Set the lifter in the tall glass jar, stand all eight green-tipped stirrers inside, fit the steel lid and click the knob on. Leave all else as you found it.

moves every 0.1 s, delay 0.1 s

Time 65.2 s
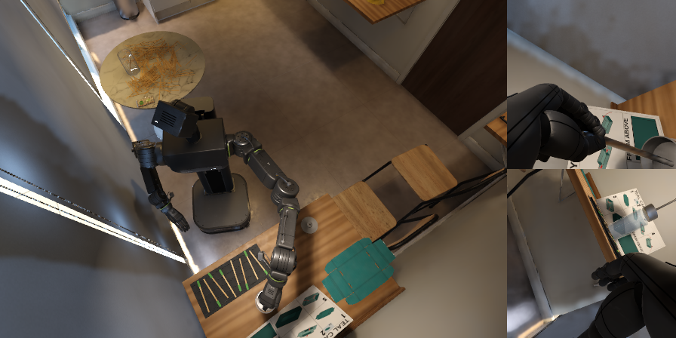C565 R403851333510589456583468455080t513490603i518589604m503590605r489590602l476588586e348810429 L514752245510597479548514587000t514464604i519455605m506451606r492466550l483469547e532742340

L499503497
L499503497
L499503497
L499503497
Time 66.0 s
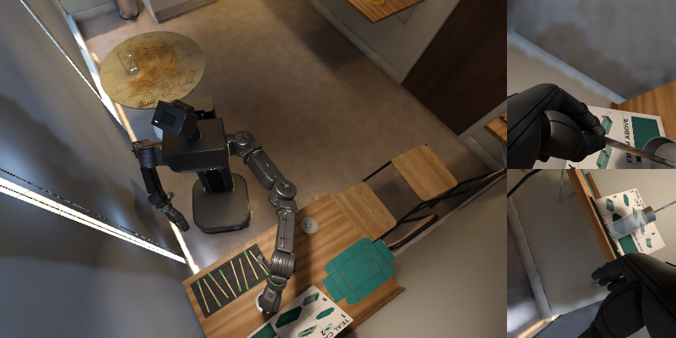C565 R403851333510589456583468455080t513490603i518589604m503590605r489590602l476588586e348810429 L514755242510597479548514587000t514464604i519455605m506451606r492466550l483469547e530743339

hold
hold
hold
L500499502
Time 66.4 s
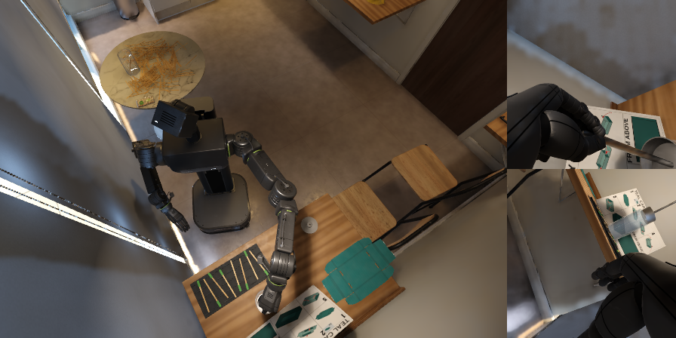C565 R403851333510589456583468455080t513490603i518589604m503590605r489590602l476588586e348810429 L514755242510597479548514587000t514464604i519455605m506451606r492466550l483469547e530743339

hold
hold
hold
L500500501
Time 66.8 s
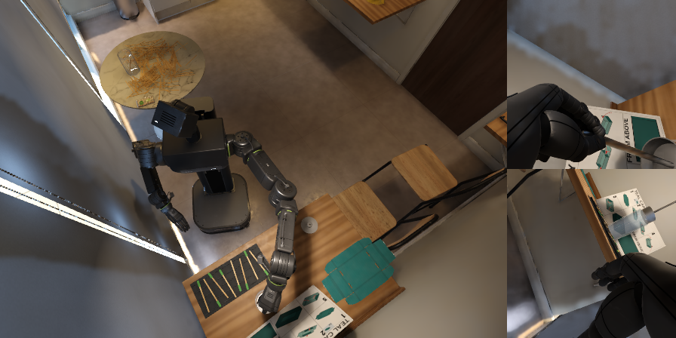C565 R403851333510589456583468455080t513490603i518589604m503590605r489590602l476588586e348810429 L514755242510597479548514587000t514464604i519455605m506451606r492466550l483469547e530743339

L500501501
L500503501
L500504501
L500506501
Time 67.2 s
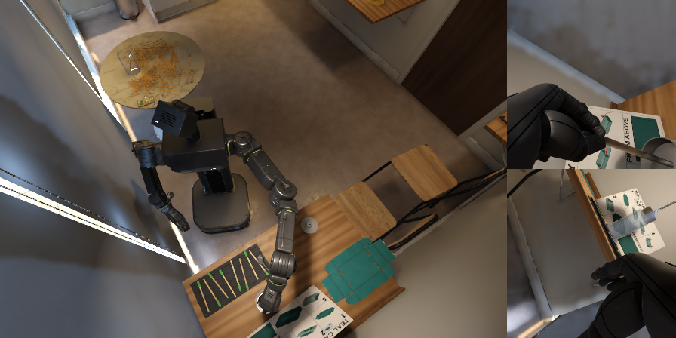C565 R403851333510589456583468455080t513490603i518589604m503590605r489590602l476588586e348810429 L514755242510597479548514586000t514464604i519455605m506452606r492466550l483469547e530743339

L500499501
hold
hold
L500498501
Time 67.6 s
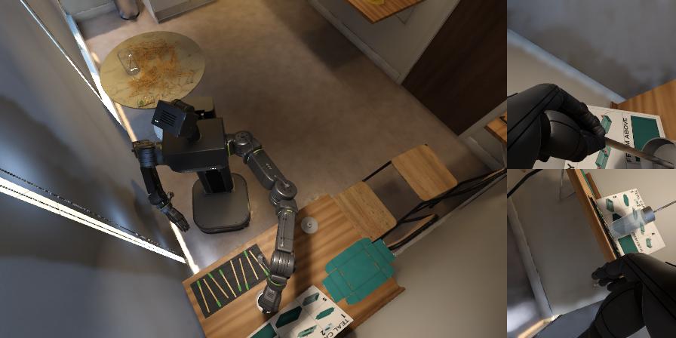C565 R403851333510589456583468455080t513490603i518589604m503590605r489590602l476588586e348810428 L514756242510597479548514587000t513464604i519455605m506452606r492466550l483469547e530743339

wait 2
L500499502
L500498502
L500497502
hold
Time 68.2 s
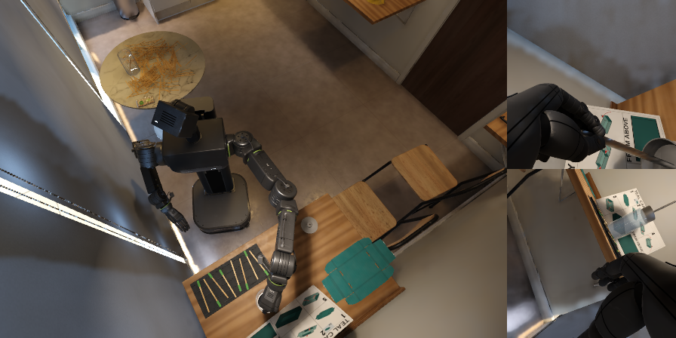C565 R403851333510589456583468455080t513490603i518589604m503590605r489590602l476588586e348810429 L514755242510597479548514587000t513464604i519455605m506451606r492466550l483469547e530743339

L500497502
L500497502
L500496502
hold
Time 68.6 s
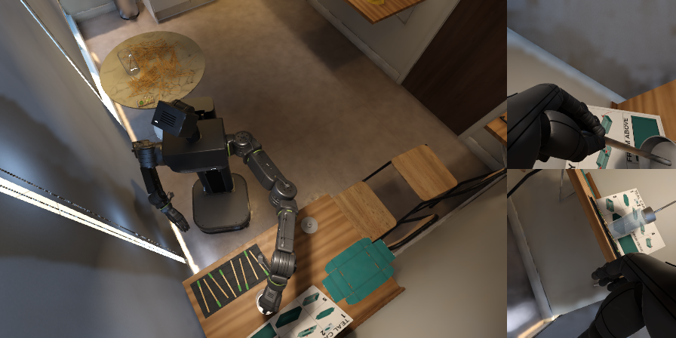C565 R403851333510589456583468455080t513490603i518589604m503590605r489590602l476588586e348810429 L514755242510597479548514587000t513464604i519454605m506451606r492466550l483469547e530743339

hold
hold
hold
hold
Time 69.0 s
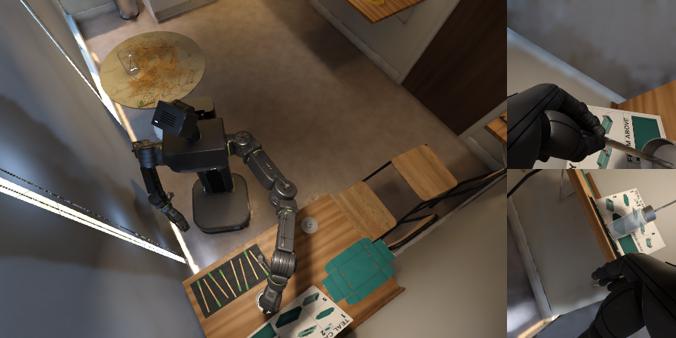C565 R403851333510589456583468455080t513490603i518589604m503590605r489590602l476588586e348810429 L515754242510597479548514587000t513464604i519455605m506451606r492466550l483469547e530743339

hold
L499500502
L499501502
L499502503
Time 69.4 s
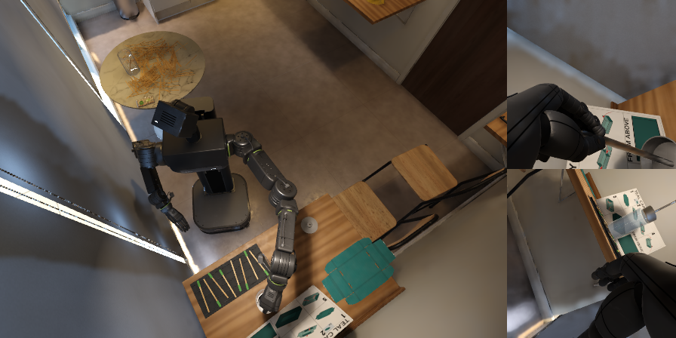C565 R403851333510589456583468455080t513490603i518589604m503590605r489590602l476588586e348810429 L514754242510597479548514587000t513464604i519455605m506451606r492466550l483469547e530743339

L499503503
L499503503
L500503503
L499504502
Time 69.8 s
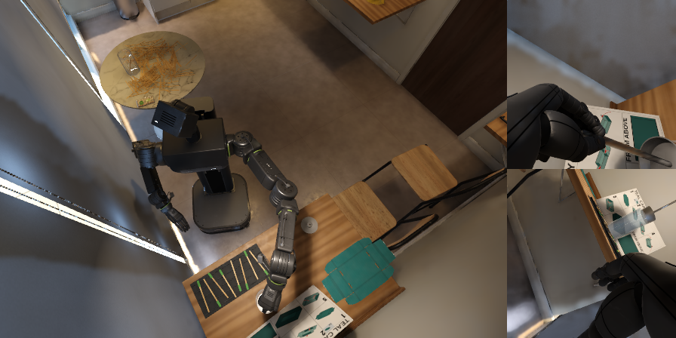C565 R403851333510589456583468455080t513490603i518589604m503590605r489590602l476588586e348810429 L514755243510597479548514587000t513464604i519454605m506451606r492466550l483469547e531744339

L499505502
L500499501
L500498501
hold
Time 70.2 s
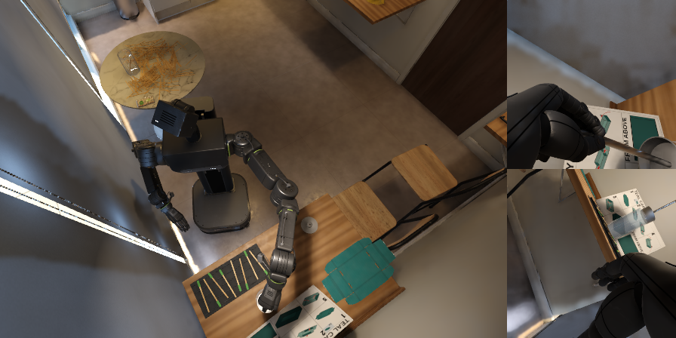C565 R403851334510589456583468455080t513490603i518589604m503590605r489590602l476588586e348810429 L514756243510597478548514587000t513464604i519455605m506452606r492466550l483469547e532744340

hold
hold
hold
hold
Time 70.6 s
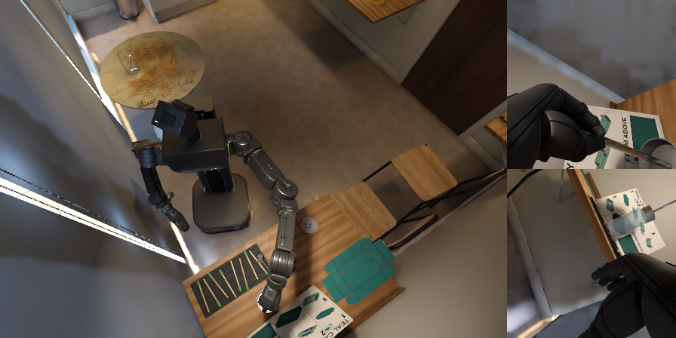C565 R403851333510589456583468455080t513490603i518589604m503590605r489590602l476588586e348810429 L514755243510597479548514587000t513464604i519455605m506451606r492466550l483469547e531744339

hold
L499498501
L499497501
L499496501
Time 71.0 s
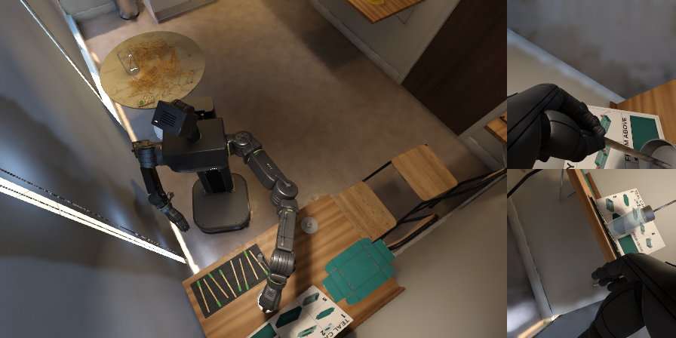C565 R403851333510589456583468455080t513490603i518589604m503590605r489590602l476588586e348810429 L514755243510597479548514587000t513464604i519455605m506451606r492466550l483469547e531744339

L500496501
L500495501
L500495502
L500494502
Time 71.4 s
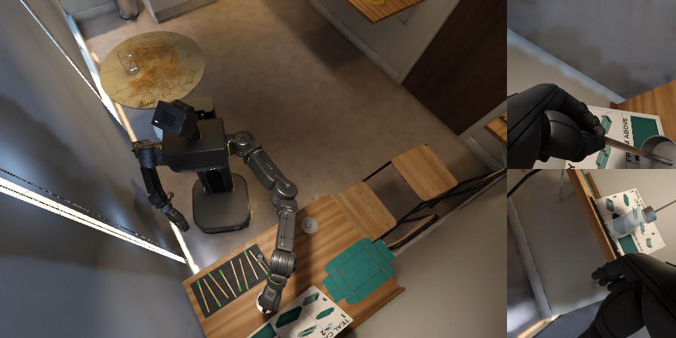C565 R403851333510589456583468455080t513490603i518589604m503590605r489590602l476588586e348810429 L514754243510597479548514587000t513464604i519454605m506451606r492466550l483469547e531743339

hold
L499496501
hold
hold
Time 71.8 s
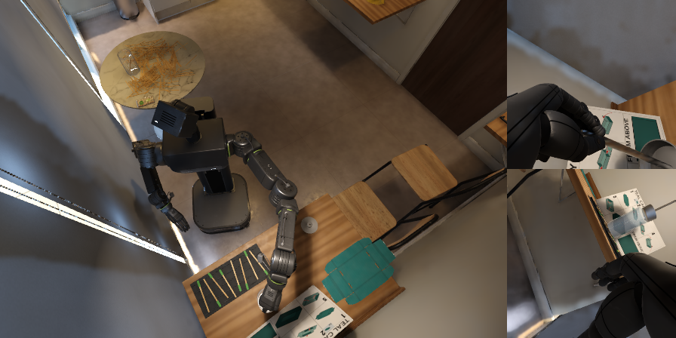C565 R403851333510589456583468455080t513490603i518589604m503590605r489590602l476588586e348810429 L514753243510597479548514586000t513464604i519454605m506451606r492466550l483469547e531743339

hold
L501500502
L501501503
L502502504
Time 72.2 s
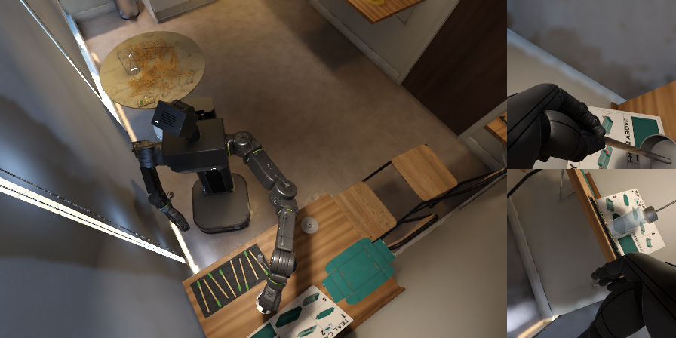C565 R403851333510589456583468455080t513490603i518589604m503590605r489590602l476588586e348810429 L514753243510597479548514586000t513464604i519454605m506451606r492466550l483469547e531743339

L502502504
L502502504
L502502504
hold
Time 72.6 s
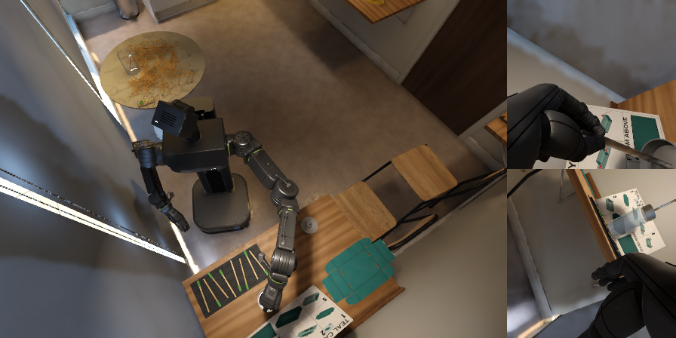C565 R403851333510589456583468455080t513490603i518589604m503590605r489590602l476588586e348810429 L515754244510597479548514587000t513464604i519454605m506451606r492466550l483469547e532743340

L501501503
hold
hold
hold
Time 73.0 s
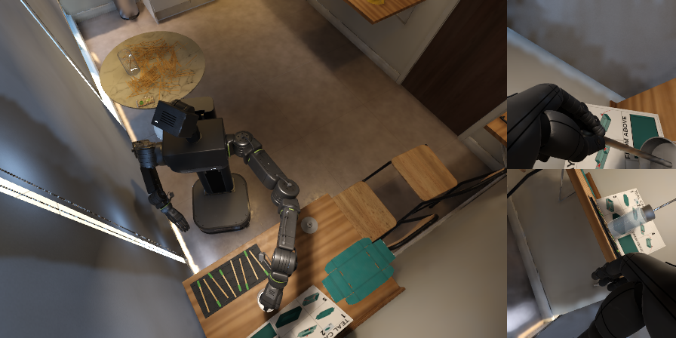C565 R403851333510589456583468455080t513490603i518589604m503590605r489590602l476588586e348810429 L515755244510597479548514587000t513464604i519454605m506451606r492466550l483469547e533744340

L500499502
hold
L500500502
L500501502
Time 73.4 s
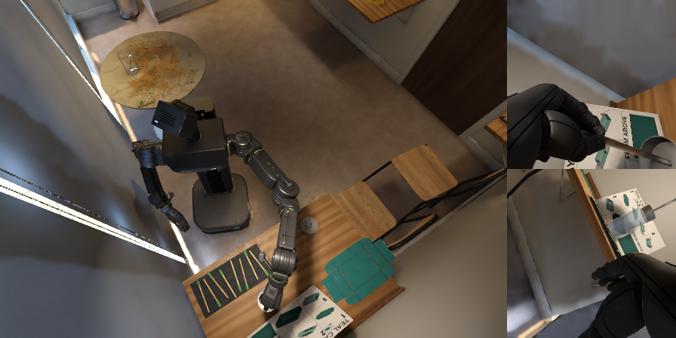C565 R403851333510589456583468455080t513490603i518589604m503590605r489590602l476588586e348810429 L515755244510597479548514587000t513464604i519454605m506451606r492466550l483469547e533744340

hold
L501501502
L501502501
L500502501
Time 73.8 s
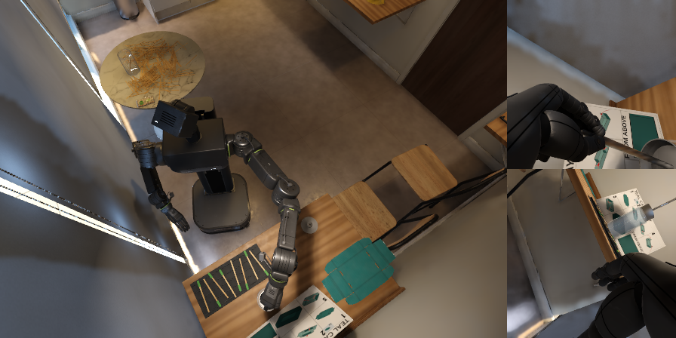C565 R403851333510589456583468455080t513490603i518589604m503590605r489590602l476588586e348810429 L516756244510597479548514587000t513464604i519454605m506451606r492466550l483469547e533745341

L500503502
L499503502
L499504502
L498505502
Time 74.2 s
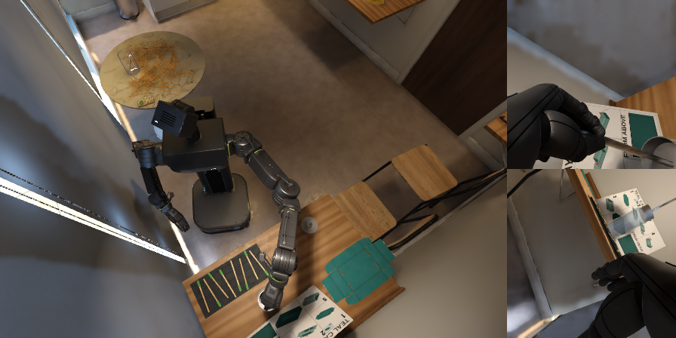C565 R403851333510589456583468455080t513490603i518589604m503590605r489590602l476588586e348810429 L516757245510597479548514587000t513464604i519455605m506451606r492466550l483469547e534745341

L500499501
L499498500
hold
hold
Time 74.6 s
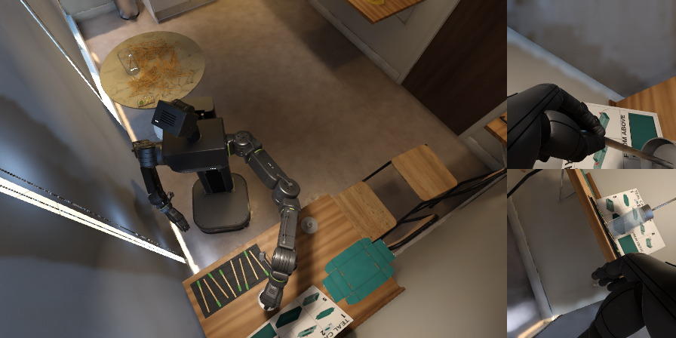C565 R403851333510589456583468455080t513490603i518589604m503590605r489590602l476588586e348810428 L516757245510597479548514587000t513464604i519455605m506452606r492466550l483469547e534745341

hold
L500500502
hold
hold
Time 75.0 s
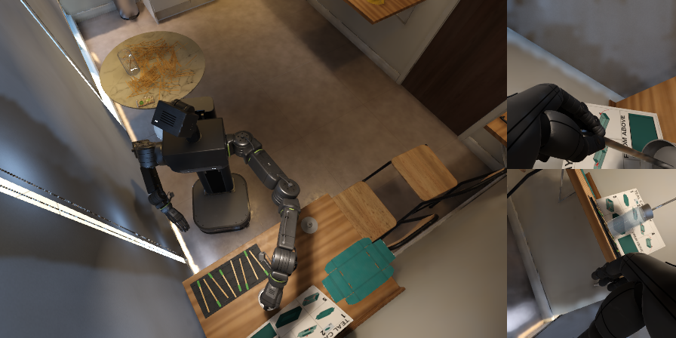C565 R403851333510589456583468455080t513490603i518589604m503590605r489590602l476588586e348810429 L515756245510597479548514587000t513464604i519455605m506452606r492466550l483469547e534745341

L499499501
L499498501
L499497501
L499496501
